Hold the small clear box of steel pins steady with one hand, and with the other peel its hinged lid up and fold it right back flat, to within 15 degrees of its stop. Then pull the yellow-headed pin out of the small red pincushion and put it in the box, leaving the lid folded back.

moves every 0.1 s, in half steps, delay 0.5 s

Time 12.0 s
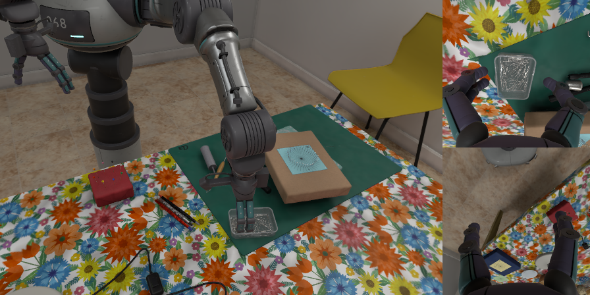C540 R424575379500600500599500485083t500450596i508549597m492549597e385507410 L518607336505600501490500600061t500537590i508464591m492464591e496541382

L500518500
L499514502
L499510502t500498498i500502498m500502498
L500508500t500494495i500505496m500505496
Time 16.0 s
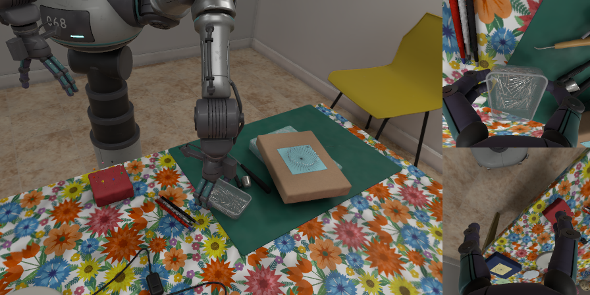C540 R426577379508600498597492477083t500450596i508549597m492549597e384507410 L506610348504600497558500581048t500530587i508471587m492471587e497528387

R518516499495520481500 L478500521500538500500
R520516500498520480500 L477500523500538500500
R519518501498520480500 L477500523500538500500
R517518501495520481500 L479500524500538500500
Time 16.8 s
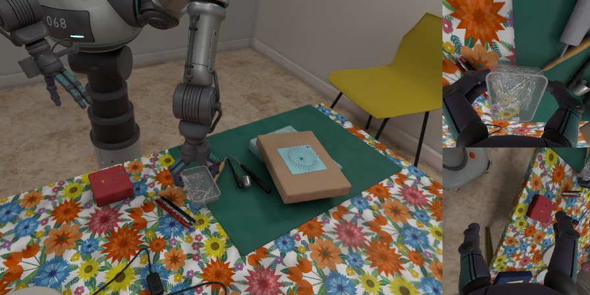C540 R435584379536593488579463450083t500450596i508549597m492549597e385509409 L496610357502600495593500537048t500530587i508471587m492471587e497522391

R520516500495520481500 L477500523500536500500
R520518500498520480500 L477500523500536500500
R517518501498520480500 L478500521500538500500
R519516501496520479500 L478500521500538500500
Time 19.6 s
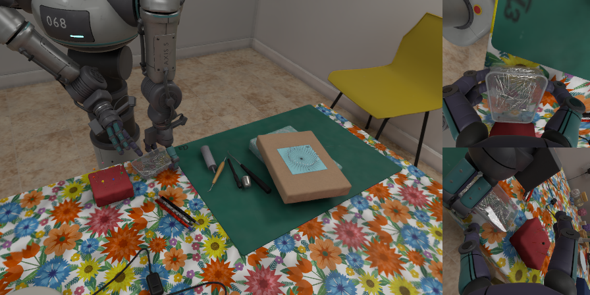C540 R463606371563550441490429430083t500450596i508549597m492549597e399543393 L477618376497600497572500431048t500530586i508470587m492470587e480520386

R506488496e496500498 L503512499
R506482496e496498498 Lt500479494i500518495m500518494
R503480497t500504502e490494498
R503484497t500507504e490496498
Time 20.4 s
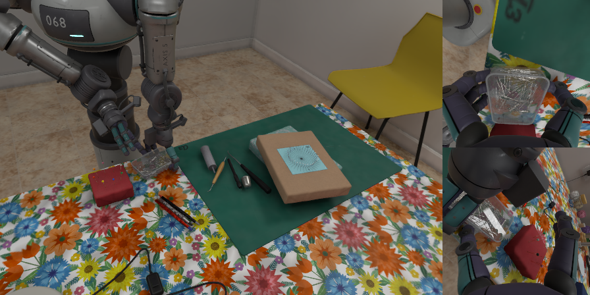C540 R466604369563550441491429430083t500444593i508549597m492549597e397547392 L477618376496600497573500431048t500531585i508471585m492471586e479520385

Rt500501500
R500500500t500500499i500498500m500498500
R495502507501502498500t500502499i500495500m500495500
R489502511503506493500t500506499i500492500m500492500e479518493
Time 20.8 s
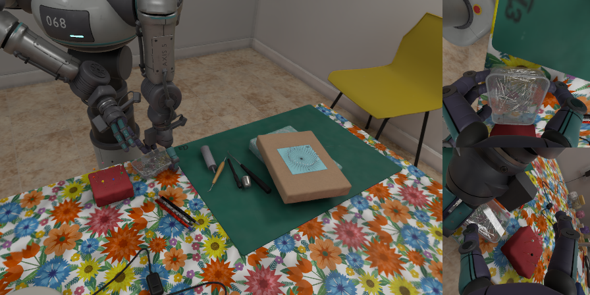C540 R466602369563550441491429430083t500449596i508549597m492549597e396546392 L477618376497600496573500431048t500531585i508471585m492471585e479520385

R484506513505510483500t500509500i500490500m500490500e463542489
R479510513507514477500t500510500i500489500m500489500e460552492
R477512512509516473500t500509500i500489500m500489500
R480514511510518472500t500507500i500496500m500496500
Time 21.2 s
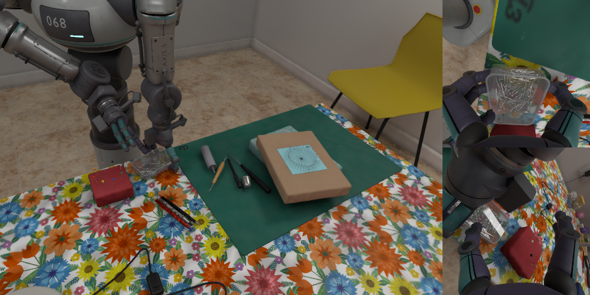C540 R466602369563550440490429430083t500453597i508548597m492548597e396546392 L477618376497600496573500431048t500531585i508471585m492471585e478520385

R485518511510518472500t500505500i500496500m500496500
R487518510510516472500t500498501i500497500m500497500
R489518506510516472500t500512500i500485499m500485499
R491520505510518472500t500498500i500499500m500499500
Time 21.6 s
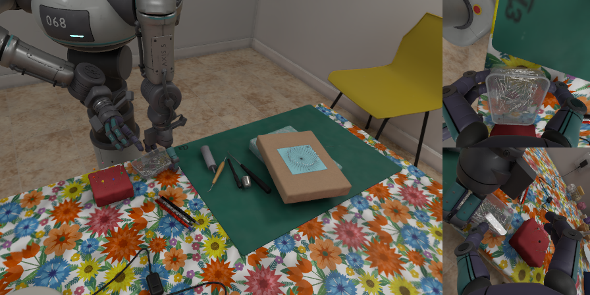C540 R462603372564544437475435429062t500463596i508536597m492536597e390554390 L477618376497600496573500431048t500531585i508471585m492471585e478520385

R496522505510518472500t500501499
R500520504510516472500t500497499
R501520503510516472500
R504518502510518472500
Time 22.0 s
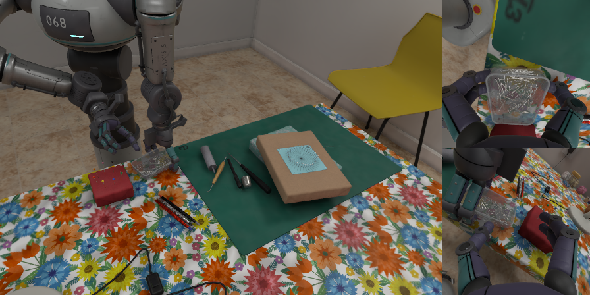C540 R459607374564535432453448429053t500467597i508531597m492531597e384565391 L477618376497600496573500431048t500531585i508471585m492471585e478520385

R504516500511518474500
R506512496510514476500
R507508494504508484500
R509504493
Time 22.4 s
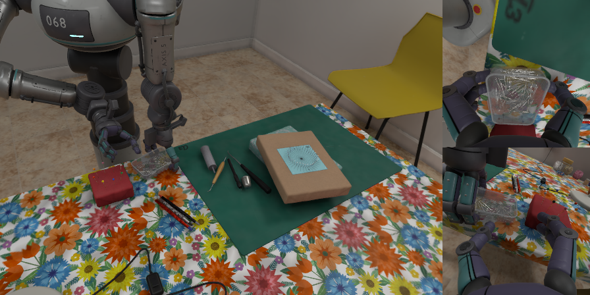C540 R458611375562527426434466433049t500469596i508530597m492530597e382575394 L477618376497600496573500431048t500531585i508471585m492471585e478520385

hold
hold
hold
R503500497
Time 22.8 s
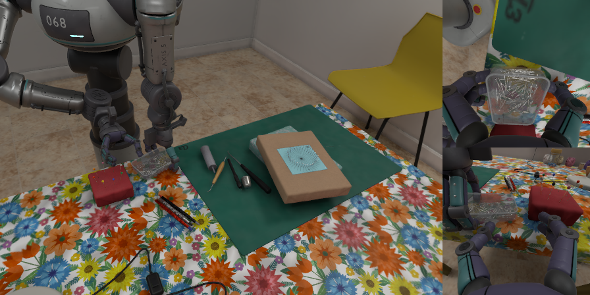C540 R458614374557521421422484440050t500469596i508530597m492530597e384583398 L477618376497600496573500431048t500531585i508471585m492471585e478520385

R507500494 L503512499
R507498494 L503514499
R506496496t500499500
R506490496 L503516499
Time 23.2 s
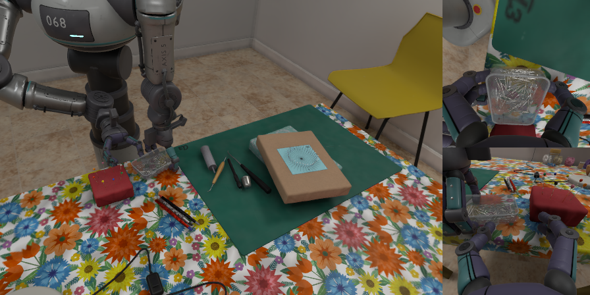C540 R459615374557520420421485440050t500469596i508530597m492530597e385584399 L477618376497600496573500431048t500531585i508471585m492471585e478520385

R507486494
R505482493
R504480495 Lt500478497i500516498m500516498
R504486495
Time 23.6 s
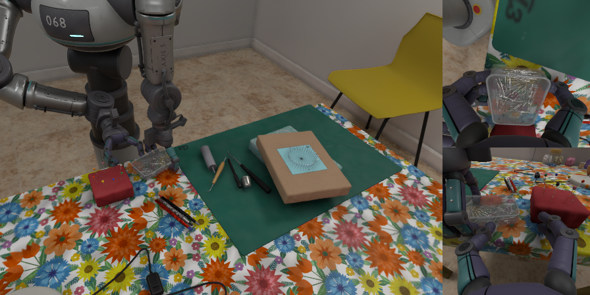C540 R460614373557521420422484440049t500470596i508530597m492530597e385584399 L477618376497600496573500431048t500531584i508472584m492472585e478521385

R503492497
hold
hold
hold
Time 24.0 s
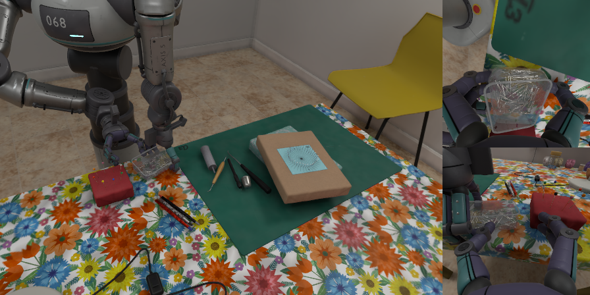C540 R460612373557521421422484440050t500469596i508530597m492530597e385582398 L477619376497600496573499431048t500532584i508473584m492473584e477521385

R502496496495502513500 L503510497t500482499i500512500m500512499
R501494492489502526500 L503504497t500486501i500508501m500508501
R503494493487502531500 L503500497t500490501i500506501m500506501
R503496493487502531500 L503498497t500492501i500505501m500505500
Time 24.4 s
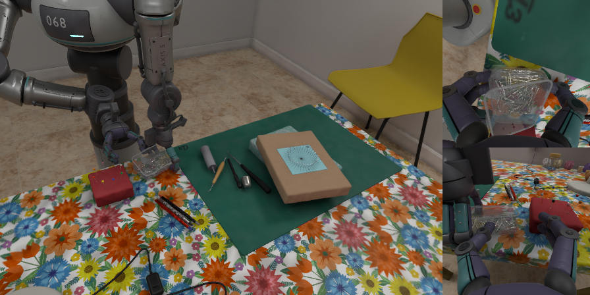C540 R461610373557520420422484440050t500469596i508530597m492530597e385581397 L477619376497600496573499431048t500532584i508473584m492473584e477521385

R502500496490502524500 L503496499t500494501i500505500m500505500
R501504498494502515500 L500498500499500502500t500496501i500504500m500504500
R500504500497500507500 L500498500494496508500i500504500m500504500
L502498501487492514500t500497500i500503500m500503500e471500496
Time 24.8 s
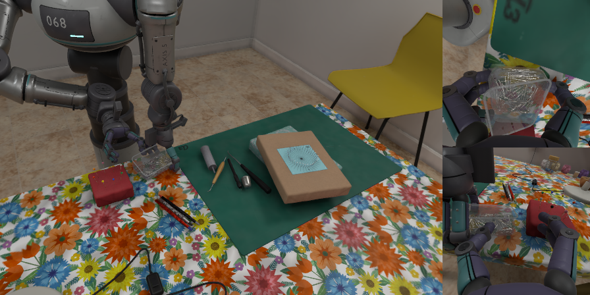C540 R461609372554523419424472442050t500469596i508530597m492530597e387580397 L477618376497600496573500431049t500531585i508471585m492471586e478520385

L502498501483488521500
R498504499 L499498502481486525500
Rt500498500 L502498501478486526500t500498500
Rt500497500 L502498501477486523500i500503500
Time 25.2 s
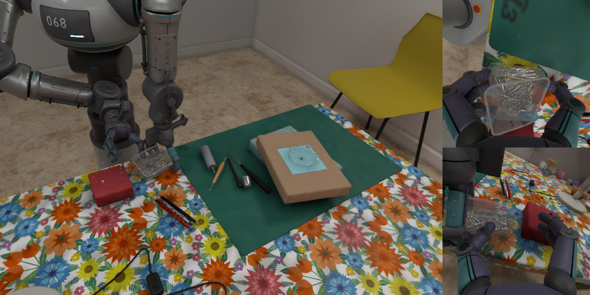C540 R461609371549525416429457445049t500470596i508530597m492530597e390577396 L478618376495600495573500431050t500532587i508471586m492470587e480520386

Rt500496500 L502498501475484522500
L502498501475484522500
Rt500495500 L502498501475486522500m500503499
Rt500494500 L502498501474486521500i500502500
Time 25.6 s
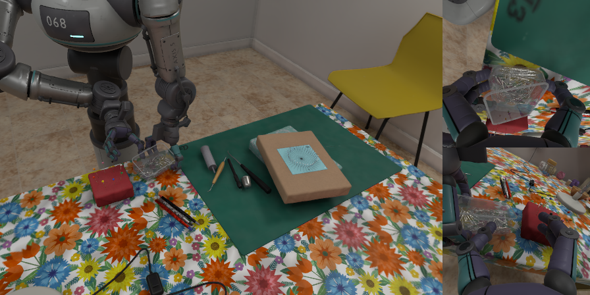C540 R461609371549525417429456445048t500471596i508530597m492530597e390577396 L477617375481596481578503438051t500532587i508470587m492469587e476521385

L502498501474486521500
Rt500493500 L501498503472486521500m500505499
L501498503473486519500m500504499
Rt500493500 L501498503471486518500
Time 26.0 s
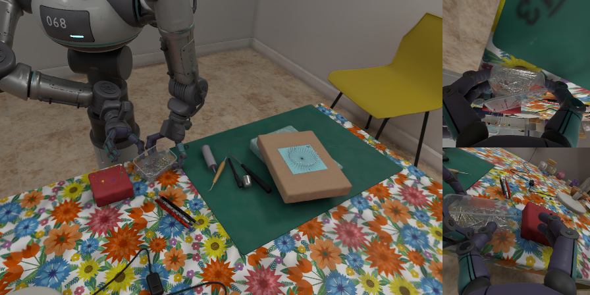C540 R461609371549525416429456445048t500471596i508530597m492530597e390577396 L477617375469587461584506446051t500532587i508470587m492469588e481525383

Rt500493500 L502498501471490518500
Rt500492500 L502500501475496518500
L500500500485500511500
hold
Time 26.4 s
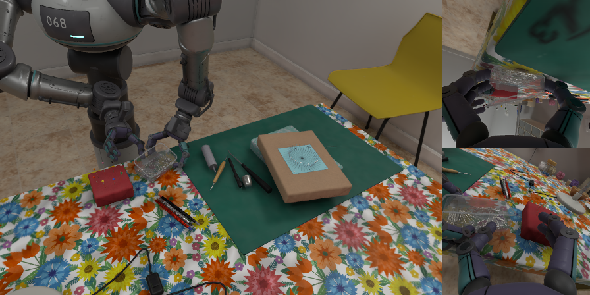C540 R461609371549525416429456445048t500471596i508530597m492530597e390577396 L478616375462570439588508454051t500532587i508470587m492468588e494534383

Rt500492499
hold
Rt500491499 Lt500499500
L501498503500498500500i500501500m500501500
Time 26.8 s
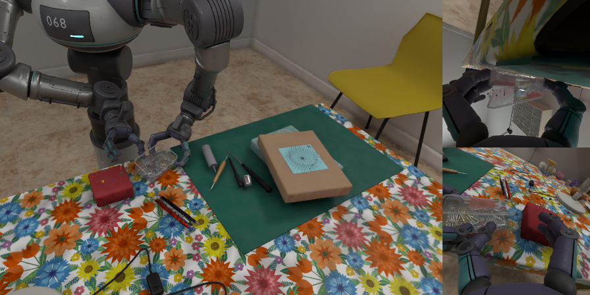C540 R461609371549525416429456445049t500470596i508530597m492530597e390577396 L478616375458553426589510456051t500532587i508470587m492469587e501543385

L505498504497496501500t500500501i500499500m500499500
Rt500491499 L508498508492492503500t500501501i500499501m500499501
Rt500491499 L509498510490488504500t500500499m500502499
L504498506492492503500m500505498
R499504502500498504500t500491499
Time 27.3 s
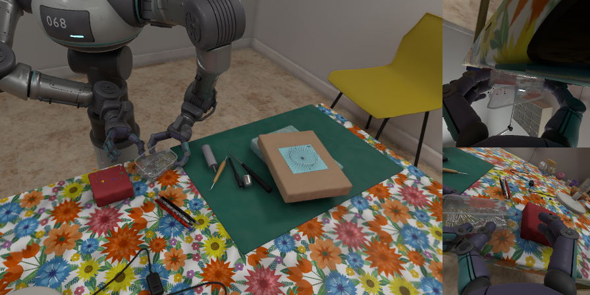C540 R461609371549525416429456445049t500470596i508530597m492530597e390577396 L478616375458553426589510456051t500532587i508470587m492469587e501543385

R503498499498490514500 Lt500497499i500503500m500502500
R506490496496480524500 L500502500t500495499i500504499m500500501
R510488496495476528500t500491500
R516488494492476529500 L498500499i500504499m500501500
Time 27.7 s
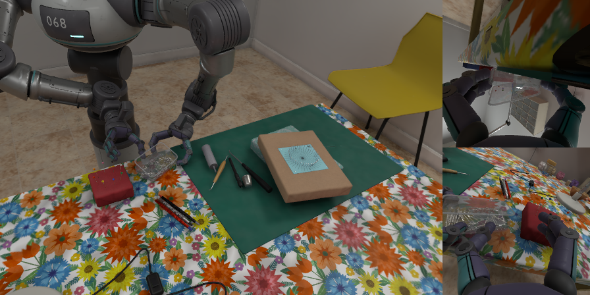C540 R461609371549525416429456445050t500470596i508530597m492530597e390577396 L479616377461549422591509461053t500533588i508468588m492469588e504546386

R521490491492476529500t500496500e512464492
R524488490492476529500t500498500e511464494
R522478490493476527500t500503500 L500500500t500497499i500504499
R519470491494476526500t500506501
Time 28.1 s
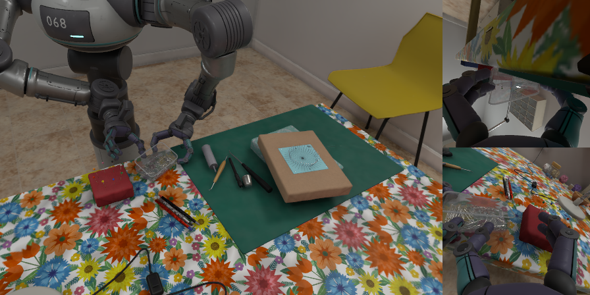C540 R462608370552528420437449441053t500467595i508530597m492530597e390573394 L479616377462547421592509461049t500531586i508468588m492472586e505547386

R521470487492478518500t500507501
R525472482489480511500t500505500
R530476480489482506500
R533482477490482504500e514500504
